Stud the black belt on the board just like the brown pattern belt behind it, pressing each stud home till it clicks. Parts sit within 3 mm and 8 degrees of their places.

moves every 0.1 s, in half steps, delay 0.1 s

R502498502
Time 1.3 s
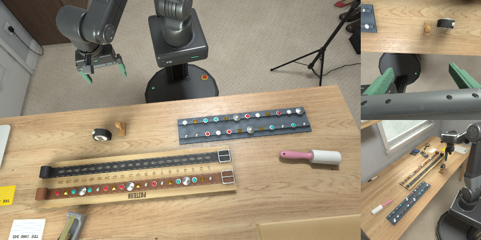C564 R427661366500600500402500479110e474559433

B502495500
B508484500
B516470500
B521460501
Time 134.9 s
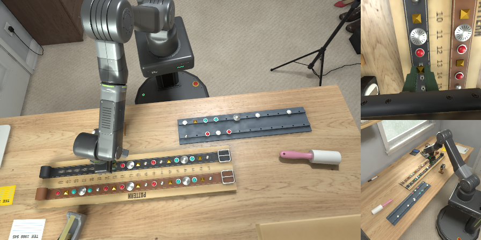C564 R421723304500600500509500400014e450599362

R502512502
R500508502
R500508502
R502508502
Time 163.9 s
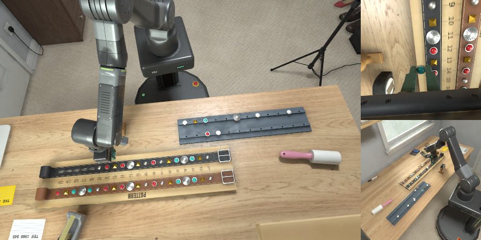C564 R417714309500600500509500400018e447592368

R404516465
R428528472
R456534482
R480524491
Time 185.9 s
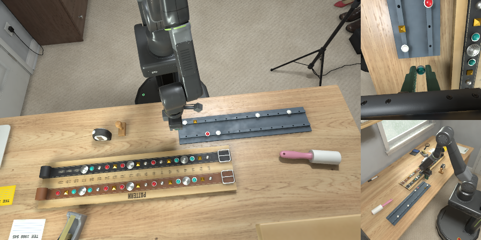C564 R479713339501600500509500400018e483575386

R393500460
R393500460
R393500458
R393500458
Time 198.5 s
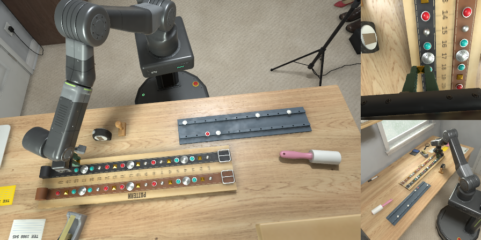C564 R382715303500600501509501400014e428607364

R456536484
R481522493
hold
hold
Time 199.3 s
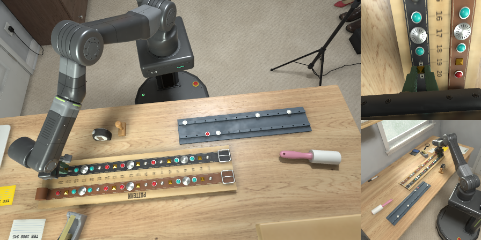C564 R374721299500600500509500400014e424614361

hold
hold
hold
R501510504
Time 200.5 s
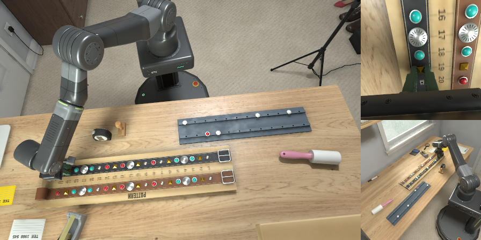C564 R374726299500600500509500400014e423617360

hold
R502502502500500500514
R502500502500500500519
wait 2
R501498504
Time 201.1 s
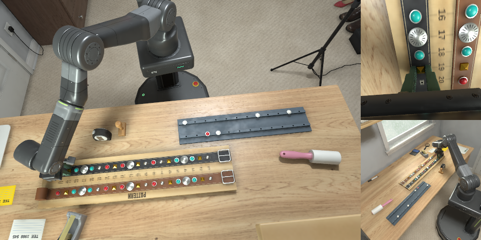C564 R374727299500600500509500400033e423618360

R501494504
R500482502
R505466503
R522450508
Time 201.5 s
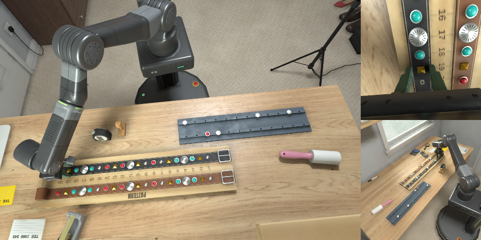C564 R374724299500600500509500400033e424615361

R543444513
R573454519
R594472526
R605486530
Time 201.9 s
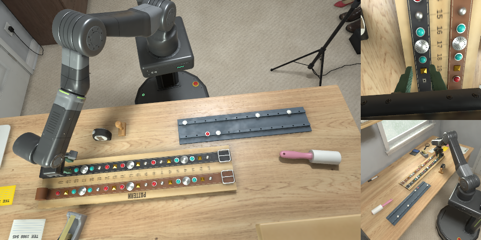C564 R385715302500600500509500400033e433602365

R605494530
R605496530
R607496529
R607498529
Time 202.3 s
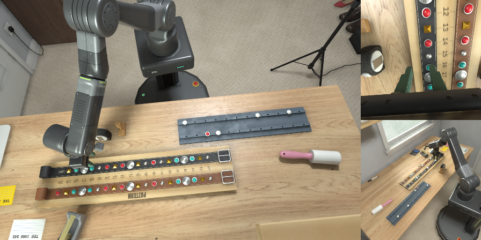C564 R408714309500600500509500400033e445592368

R607498529
R605498530
R605498530
R605498530
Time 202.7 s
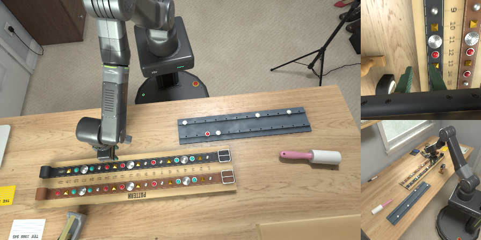C564 R430714315500600500509500400033e458586372

R607498529
R607498529
R605500530
R605498528
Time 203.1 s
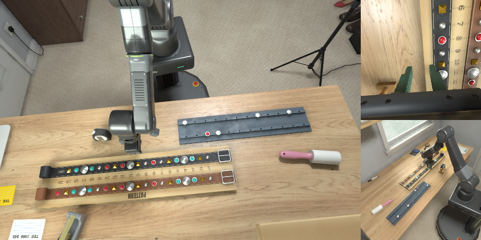C564 R453714321500600500509500400033e470582376

R605498530
R605498530
R605498530
R605500530
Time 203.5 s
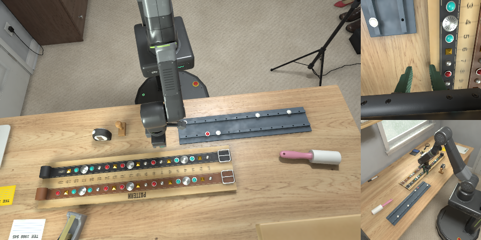C564 R475714327499600500509500400033e483579381

R605500530
R605500528
R603502528
R601514528500500498500
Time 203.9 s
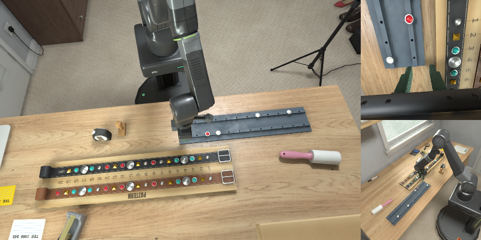C564 R498714333499600500509500400033e496579385

R594526528
R571538520
R541540513
R515528505
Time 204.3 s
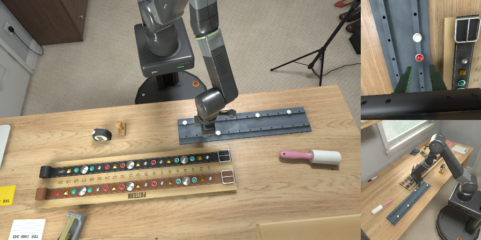C564 R516720338500600500509500400033e507583385

hold
hold
hold
hold
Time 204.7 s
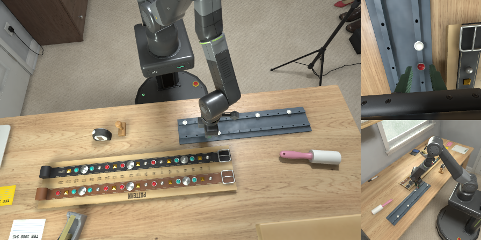C564 R517723338500600500509500400033e507584384

hold
R496496501
hold
hold
hold
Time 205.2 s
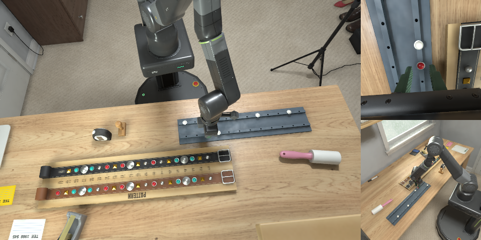C564 R517722338500600500509500400033e507584384

R498514502
R498526502
R498524500
R498514500
R498506502
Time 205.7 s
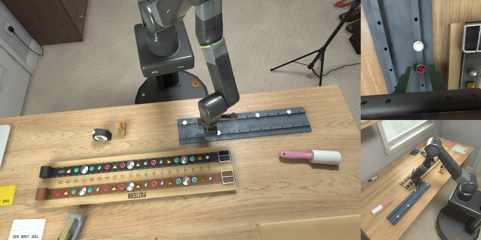C564 R516727338500600500509500400033e508587381

hold
hold
R500498500500500500467
hold
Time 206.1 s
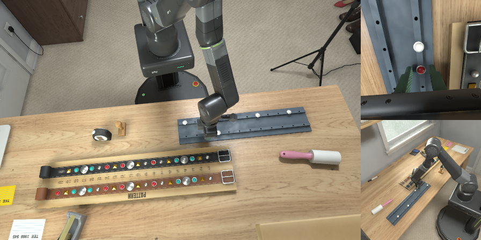C564 R516727338500600500509500400033e509587381

hold
R498500502
hold
hold
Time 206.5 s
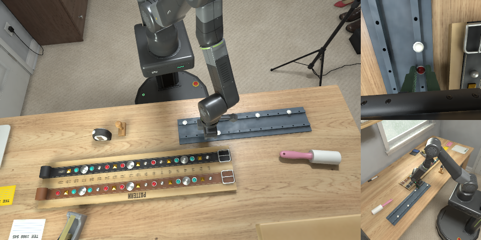C564 R516728338500600500509500400018e509587381

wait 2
R498484502
R496466501
R479448496
R458440491
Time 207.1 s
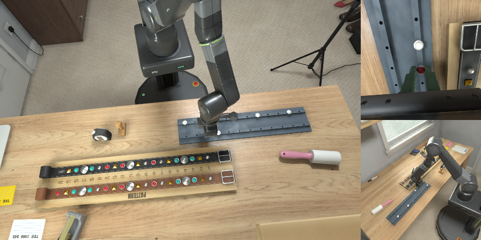C564 R515721337500600500509500400018e506583384

R428450483
R404468477
R391484473
R389492473
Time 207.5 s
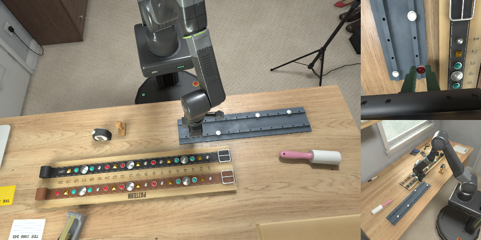C564 R496714332501600500509500400018e493578384

R387498474
R388498476
R389498473
R391498473
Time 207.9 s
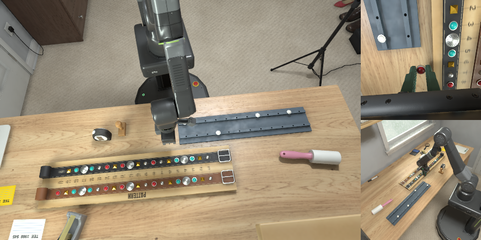C564 R473713326501600500509500400018e480579380

R389500473
R389500473
R389500473
R390498475
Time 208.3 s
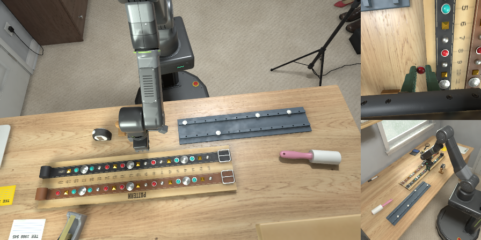C564 R449714320501600500509500400018e466582375

R392498475
R391498473
R391500473
R391498473
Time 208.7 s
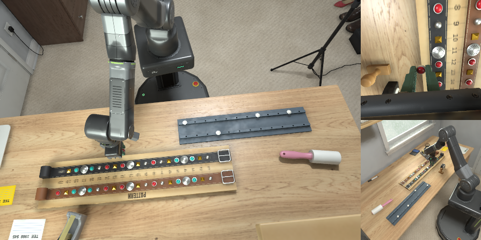C564 R425714314501600500509500400018e453587371

R392498475
R392498475
R391498473
R391498473
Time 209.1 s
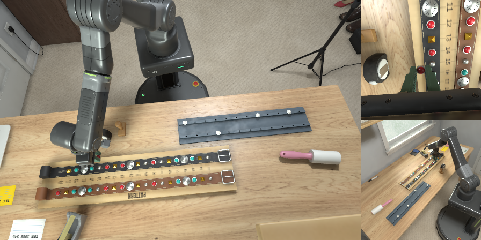C564 R402714308501600500509500400018e440595368

R392500475
R392502475
R392508475
R398514476
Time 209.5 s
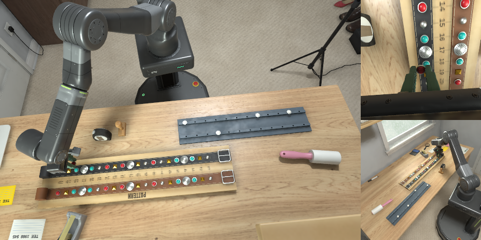C564 R378715302501600501509501400018e427608364

R423528481
R451534489
R479524496
hold
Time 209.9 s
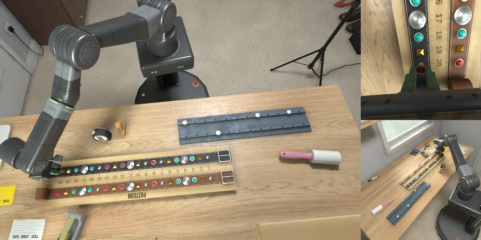C564 R366721299501600501509501400018e420619361

hold
hold
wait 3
R505498503
hold
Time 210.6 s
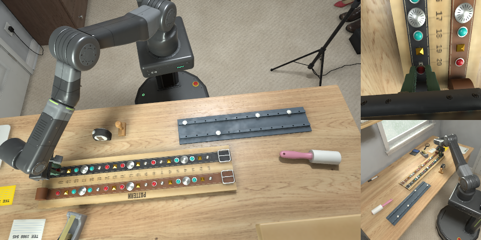C564 R366721299500600500509500400018e420619361

hold
hold
R500508502
R500520502
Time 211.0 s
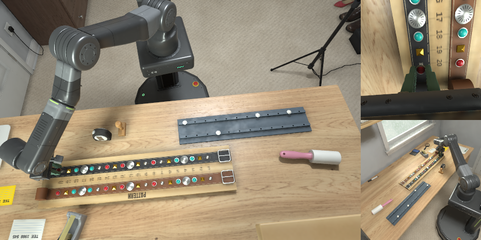C564 R366721299500600500509500400018e420619361

R500520502
R502512502
R502506502
R502506502
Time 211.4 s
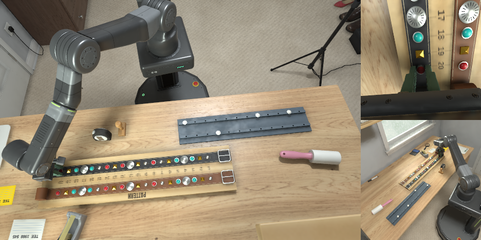C564 R366725299500600500509500400018e419621360

R500508502
R500506502
R502504502
hold
hold
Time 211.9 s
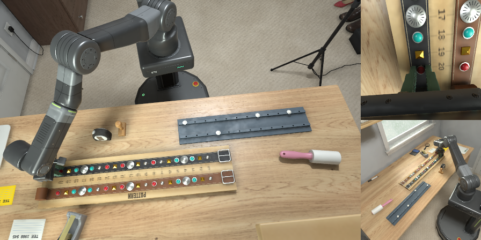C564 R366726299500600500509500400018e419622360

R503502504500500500514
R503498504
hold
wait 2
R500494502
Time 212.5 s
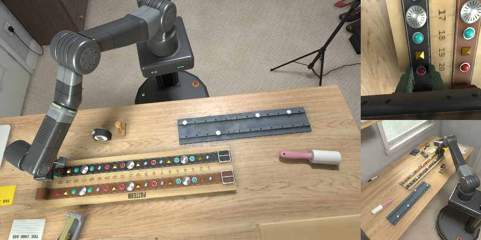C564 R366726299500600500509500400032e419622360

R500482502
R503464504500500500540
R505442507500500500540
R509428515498500500540
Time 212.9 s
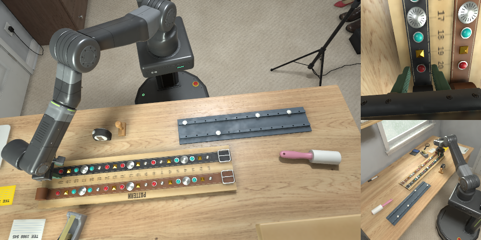C564 R366721299500600500509500400063e420617362

R515420526498500500539
R523418538
R532424551
R537436558
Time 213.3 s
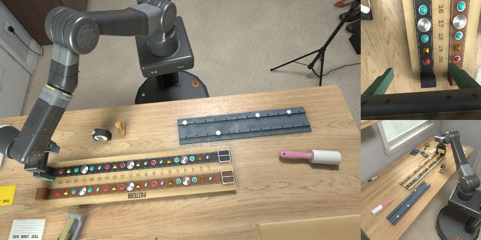C564 R370705305500600499509499400110e425601370

R534454555
R529470546
R517486527
R506494509
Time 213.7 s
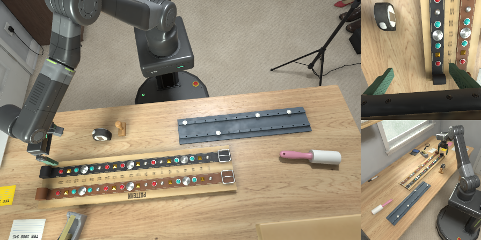C564 R376696316500600499509499400110e429590377

hold
hold
hold
hold
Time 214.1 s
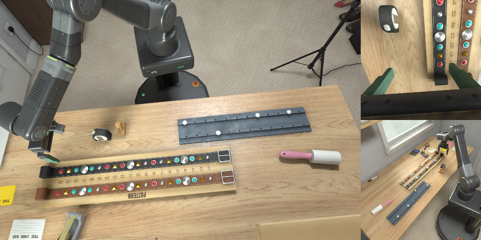C564 R376696316500600500509500400110e429591377

hold
hold
hold
hold
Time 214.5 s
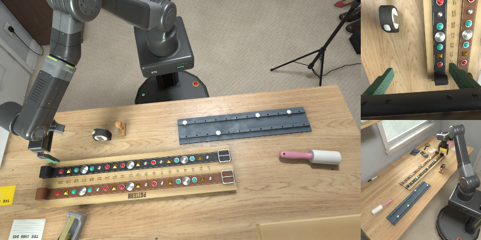C564 R376696316500600500509500400110e429591377

hold
hold
hold
hold
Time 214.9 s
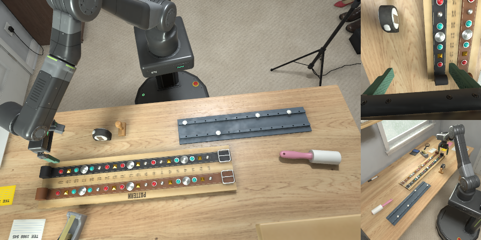C564 R376696316500600500509500400110e429591377

done
